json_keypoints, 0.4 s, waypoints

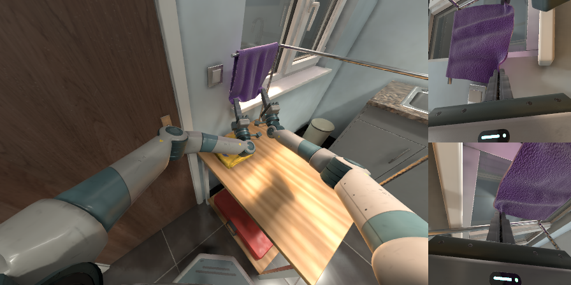R 952 -222 1064, 88 21 43, -42 -10 90, 3. L 822 -60 1066, 88 19 44, 43 9 -90, 3. Base. Head 4 45. Camera 139 4 1444, 70 5 -71, 7 -100 0
{"right": {"points": [846.5, -247.1, 1011.7, 956.5, -220.8, 1053.6, 946.9, -223.1, 1074.0]}, "left": {"points": [716.1, -82.8, 1013.3, 826.6, -59.0, 1055.4, 816.7, -61.1, 1076.1]}, "base": [0.0, 0.0, 0.000], "head": [0.071, 0.785]}

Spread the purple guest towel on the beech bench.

{"right": {"points": [796.2, -261.0, 1036.2, 910.1, -241.0, 1069.5, 903.1, -242.3, 1088.3]}, "left": {"points": [695.1, -89.3, 1035.0, 809.1, -69.6, 1068.7, 801.7, -71.0, 1088.0]}, "base": [0.1, 0.1, 0.000], "head": [0.071, 0.787]}
